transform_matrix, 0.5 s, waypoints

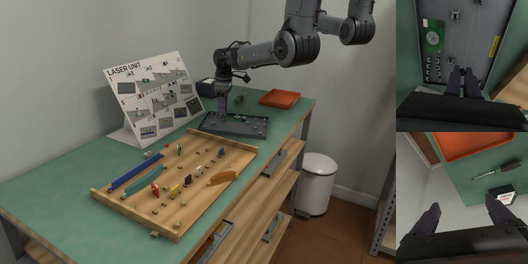R 397 -401 203, 48 -1 -88, 1 100 0, 94. L 364 87 72, 1 0 -100, -38 93 0, 13. Base. Camera -256 975 499, 58 -69 -44, -76 -64 0
right matrix: -0.877 0.011 0.480 0.397 0.008 1.000 -0.008 -0.401 -0.480 -0.003 -0.877 0.203; gripper: 0.094
left matrix: -0.925 -0.379 0.005 0.364 -0.379 0.925 0.004 0.087 -0.007 0.002 -1.000 0.072; gripper: 0.013
base: 0.000 0.000 0.000

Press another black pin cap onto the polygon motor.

right matrix: -0.877 0.010 0.480 0.397 0.008 1.000 -0.007 -0.401 -0.480 -0.002 -0.877 0.203
left matrix: -0.915 -0.403 0.005 0.370 -0.403 0.915 0.004 0.024 -0.007 0.002 -1.000 0.044; gripper: 0.000
